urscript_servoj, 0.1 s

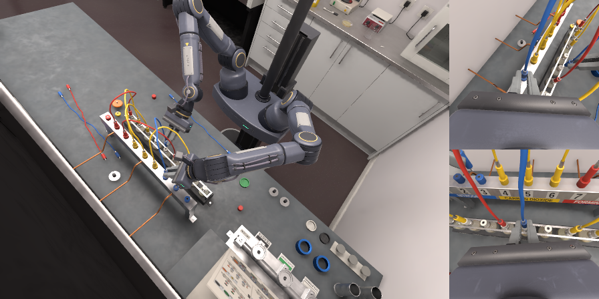R joints 3 39 26 110 -110 33 94, 576 -76 140, 69 13 -71, 17 -99 -1, 11. L joints 20 62 56 60 -35 53 -46, 683 58 198, 30 -64 -71, -90 -44 1, 11. Torso joints 520. Base. Camera 903 345 956, -49 -24 -84, -67 72 18
servoj([0.0595, 0.6870, 0.4525, 1.9127, -1.9225, 0.5702, 1.6347]) # right
rq_move(229) # right
servoj([0.3454, 1.0750, 0.9695, 1.0505, -0.6113, 0.9297, -0.7948]) # left
rq_move(229) # left
set_torso([0.520])
set_base([0.000, 0.000, 0.0000])

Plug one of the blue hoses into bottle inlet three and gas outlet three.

servoj([0.0642, 0.7068, 0.4499, 1.9053, -1.9515, 0.5715, 1.6531]) # right
rq_move(254) # right
servoj([0.3401, 1.0841, 0.9629, 1.0542, -0.6150, 0.9151, -0.7923]) # left
rq_move(254) # left
set_base([0.000, 0.000, -0.0001])
